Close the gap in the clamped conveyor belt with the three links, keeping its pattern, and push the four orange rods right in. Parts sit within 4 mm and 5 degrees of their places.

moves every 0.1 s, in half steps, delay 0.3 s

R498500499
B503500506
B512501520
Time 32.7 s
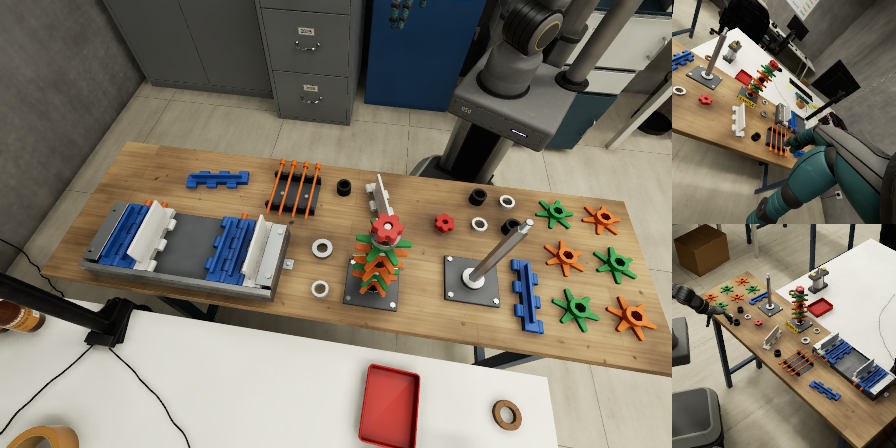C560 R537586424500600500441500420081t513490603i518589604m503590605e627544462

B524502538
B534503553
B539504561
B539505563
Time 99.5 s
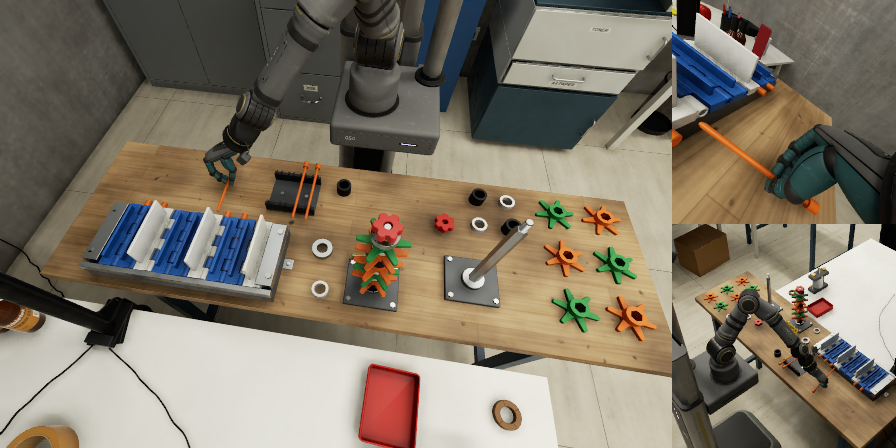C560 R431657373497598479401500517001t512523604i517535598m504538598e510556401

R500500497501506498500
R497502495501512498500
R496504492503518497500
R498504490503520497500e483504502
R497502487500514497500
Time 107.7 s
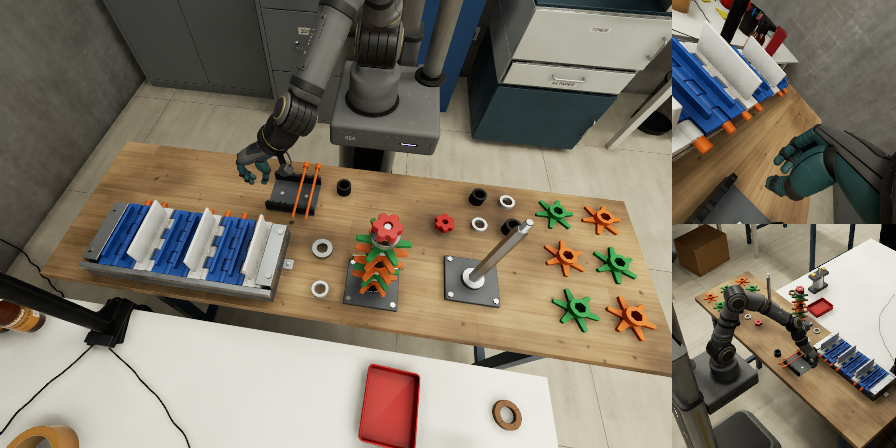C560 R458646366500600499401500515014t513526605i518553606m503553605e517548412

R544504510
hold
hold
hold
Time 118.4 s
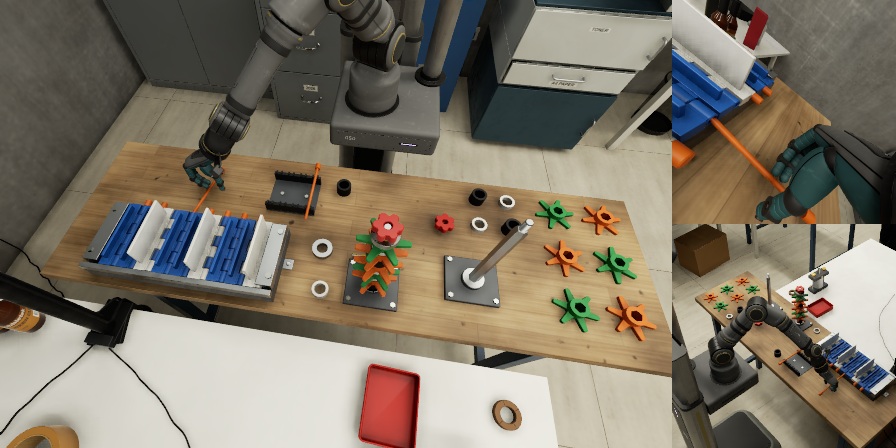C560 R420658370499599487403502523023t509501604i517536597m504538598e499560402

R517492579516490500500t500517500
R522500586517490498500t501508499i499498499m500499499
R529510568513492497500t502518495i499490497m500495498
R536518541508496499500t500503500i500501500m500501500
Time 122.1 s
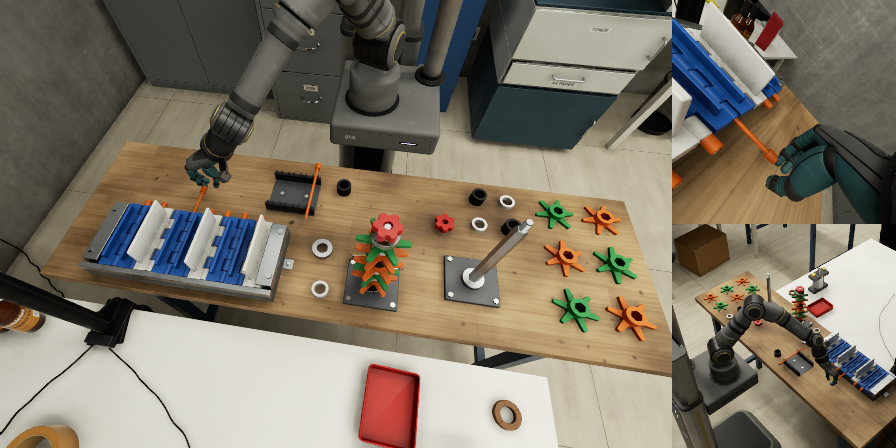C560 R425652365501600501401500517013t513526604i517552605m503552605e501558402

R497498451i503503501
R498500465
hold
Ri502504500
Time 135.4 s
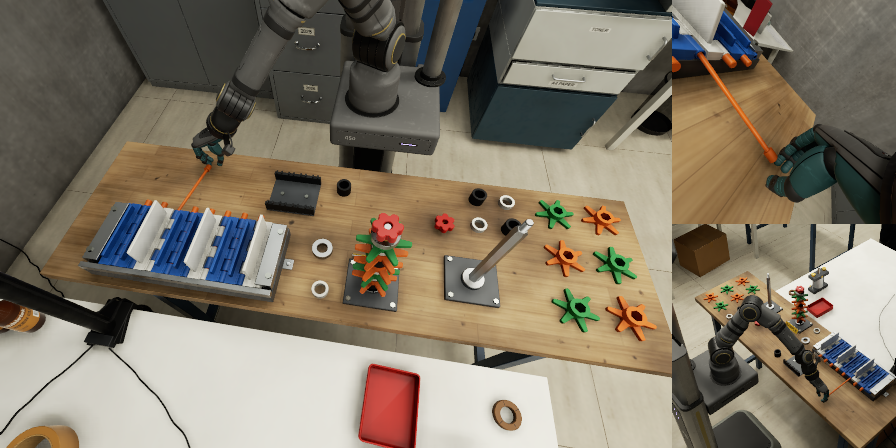C560 R422657389500600500401500516014t513526604i517553605m503553605e500556408

R494490479
R495498462
R493500442
R490500424i502500500
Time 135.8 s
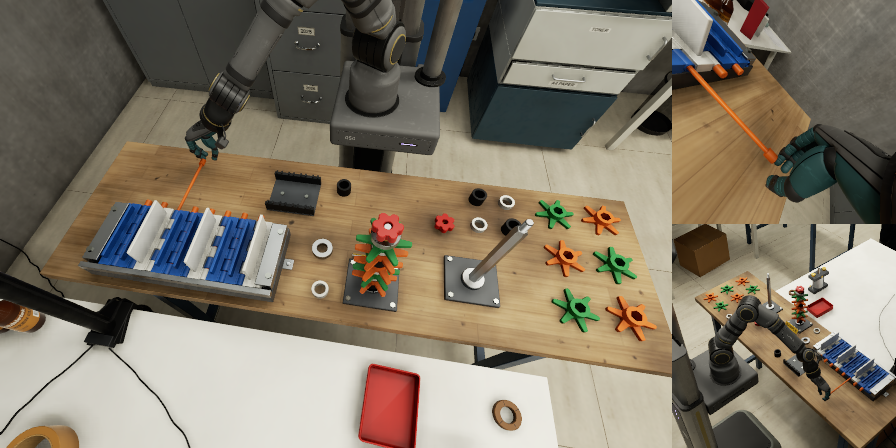C560 R420652389500600500401500516014t513526604i517553605m503553605e500554411

R489500413
R489500407
R488498404
R488498404i501501500
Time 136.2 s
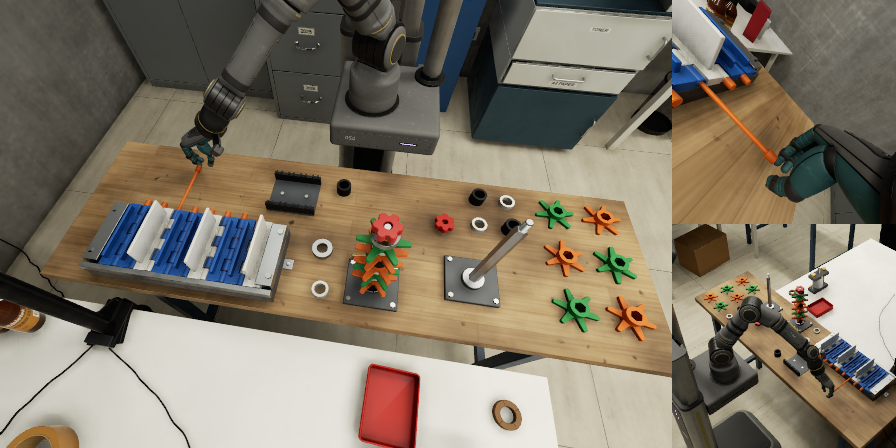C560 R418652382500600500401500517014t513526604i517553606m503553605e499556408

R488498404i501501499
R491500414
R493500427
R496500442
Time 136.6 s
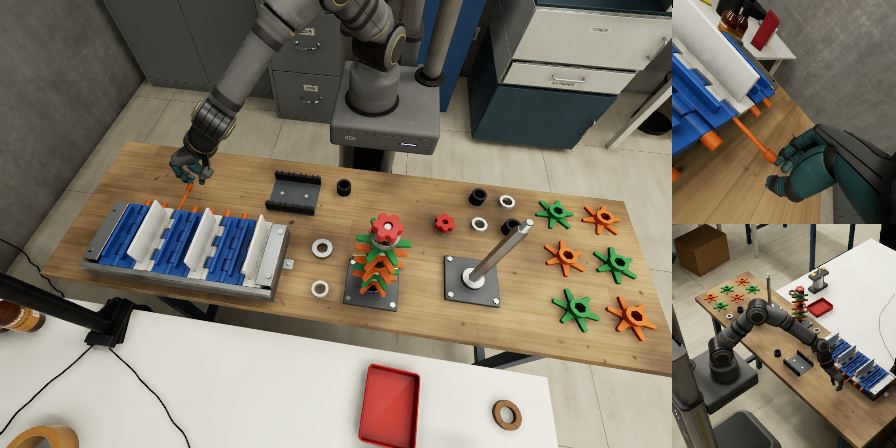C560 R416652367500600501401500517014t513526604i518552606m503553605e496561402

R497500453
hold
R500500482
Ri502501501
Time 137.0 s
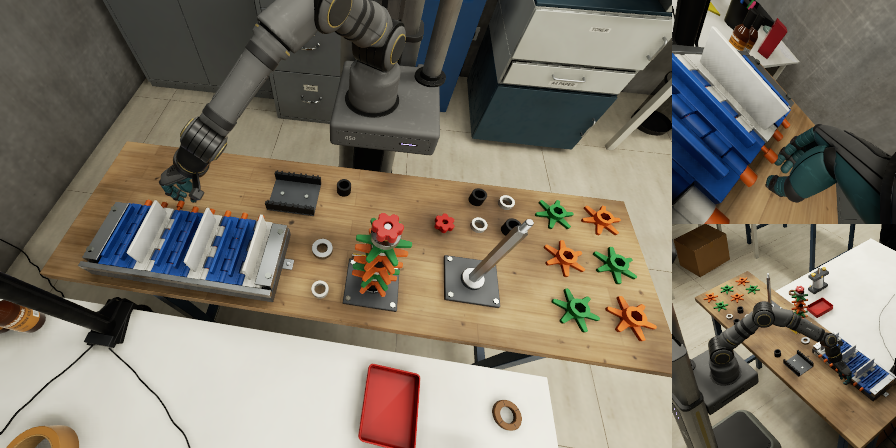C560 R414652356500600501401500517014t513526604i518553605m503553605e493567397

hold
Ri503500501
R500500487t500496501i503505501m500503500
R503496503t500490501i504512501m500509500
R505490522t500485500i505520500m500514500e505474522
R505470544t500483500i505527499m500517500e510458537
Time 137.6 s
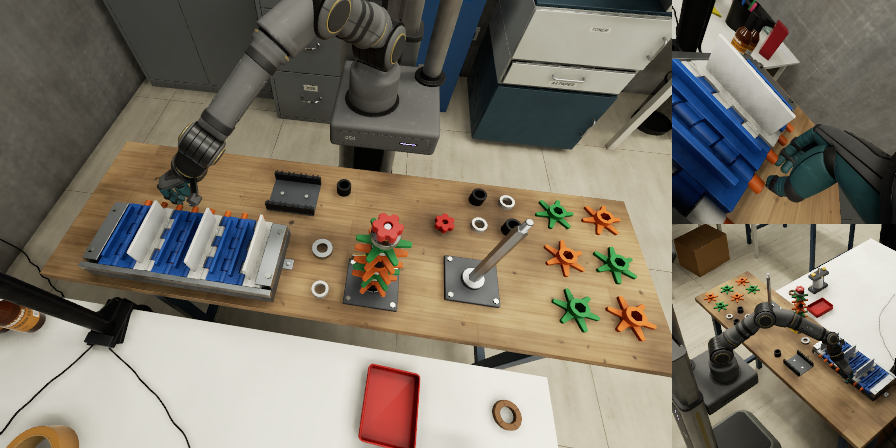C560 R414652354500600501401500517014t513526604i517552605m503553605e493569396

R505446559500498500500t500482500i505529497m500518500
R509428565t500481500i498517499m500518500
R510422566t500482498i495508500m500518500
R508434556i495503500
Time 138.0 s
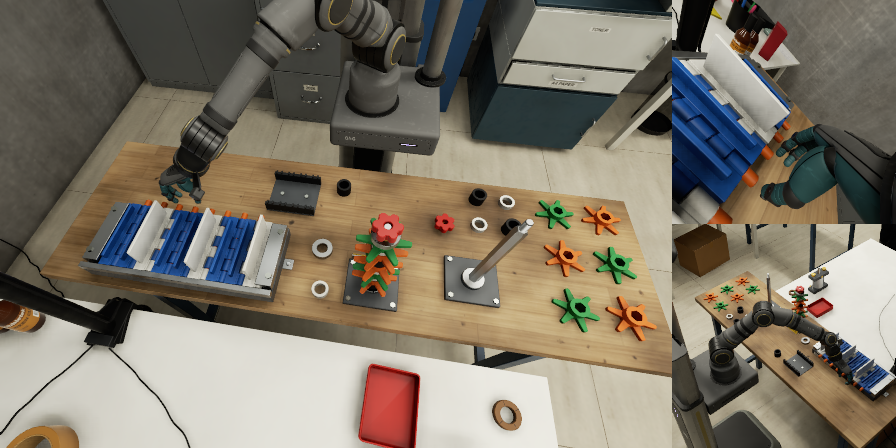C560 R415650357500600500401500516043t513513605i521570606m503566606e494565399

R505450544
R504472524
hold
R502496501
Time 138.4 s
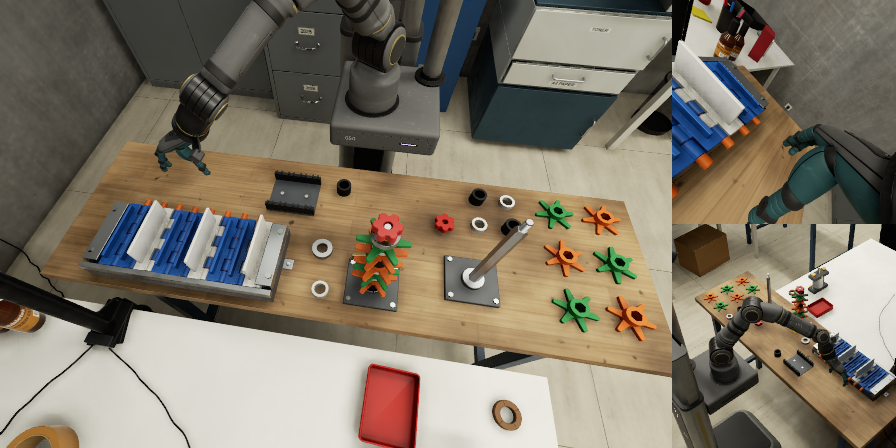C560 R416637368500600500401500515081t513492604i518589604m503588606e499555409

hold
hold
hold
R498500499
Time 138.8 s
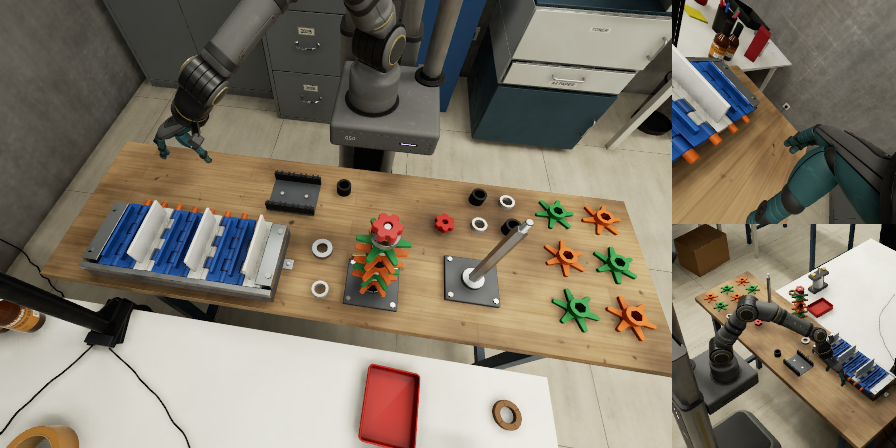C560 R417634372500600500401500515081t513490603i518590604m503590606e501553412

hold
hold
R500500500
hold
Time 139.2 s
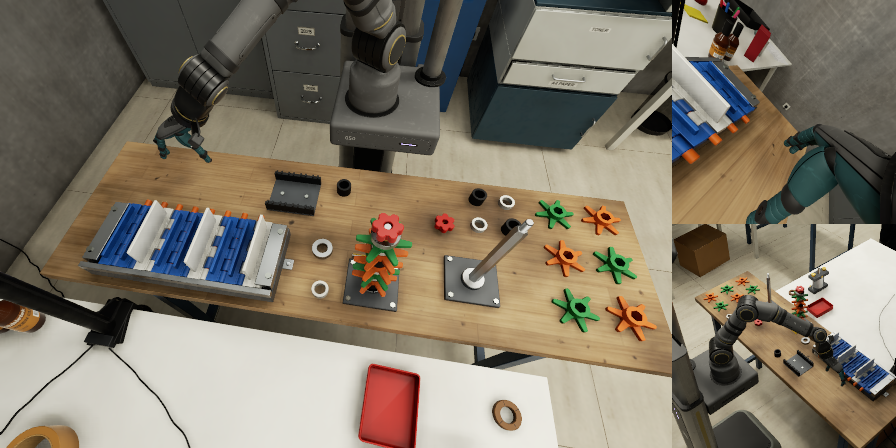C560 R417633372500600500401500515081t513490603i518590604m503590606e501553412

hold
hold
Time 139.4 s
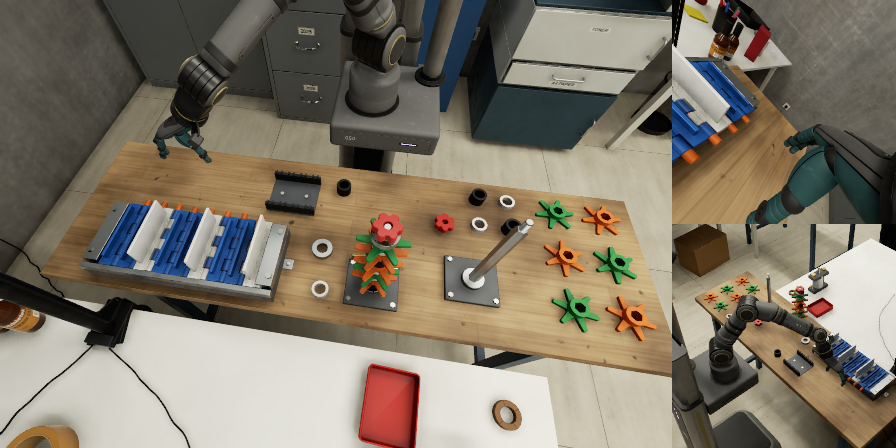C560 R417633372500600500401500515081t513490603i518590604m503590606e501553412

hold
hold
hold
hold
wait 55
done
